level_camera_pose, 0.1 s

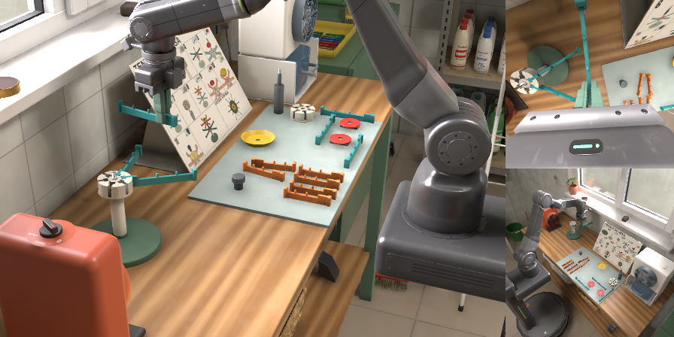R -187 634 1364, 0 100 1, 52 -1 85, 5. Base. Camera 859, 0 49 87, 100 -1 0
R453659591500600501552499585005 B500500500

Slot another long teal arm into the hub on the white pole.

R442659581500600501556499583000
